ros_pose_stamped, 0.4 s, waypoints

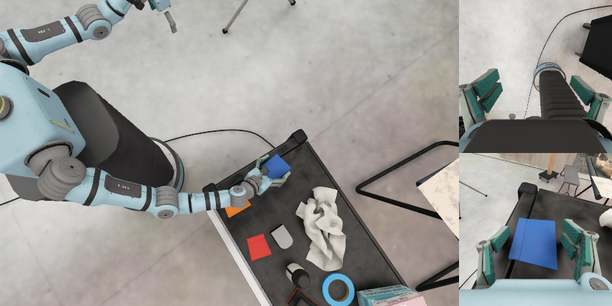R 590 -490 996, 85 6 -53, 15 -98 13, 94. L 552 213 1118, 0 0 -100, 0 -100 0, 120. Camera 351 -515 2053, 11 16 -98, 82 -57 0
right_pose: {position: {x: 0.5900, y: -0.4902, z: 0.9956}, orientation: {x: 0.869, y: 0.099, z: 0.484, w: 0.020}}
right_gripper: {position: 0.0942}
left_pose: {position: {x: 0.5516, y: 0.2125, z: 1.1176}, orientation: {x: -1.000, y: 0.000, z: 0.000, w: 0.000}}
left_gripper: {position: 0.1200}

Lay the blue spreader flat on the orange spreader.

right_pose: {position: {x: 0.5911, y: -0.4908, z: 0.9866}, orientation: {x: 0.871, y: 0.101, z: 0.481, w: 0.025}}
right_gripper: {position: 0.0698}
left_pose: {position: {x: 0.5521, y: 0.2124, z: 1.1174}, orientation: {x: -1.000, y: 0.000, z: 0.000, w: 0.000}}
